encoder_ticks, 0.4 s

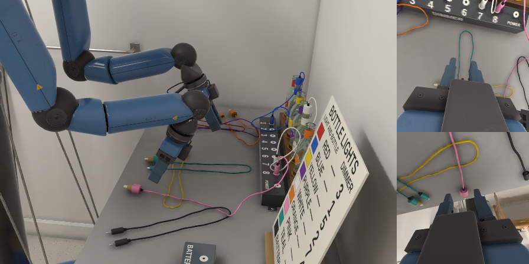R joints -26 13 79 14 -113 37, 377 -11 77, -41 5 -91, -12 -99 0, 46. L joints -5 -3 110 -2 -80 5, 511 186 141, 45 0 -89, 1 -100 1, 30. Torso joints 767. Base. Camera 582 -996 675, -9 90 -43, 99 12 3
1747,2192,2952,2210,767,2464,46,1990,2011,3296,2023,1141,2109,30,767,0,0,2048

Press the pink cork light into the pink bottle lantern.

1747,2192,2952,2211,768,2464,46,2073,2030,3338,2053,881,2028,30,767,0,0,2048
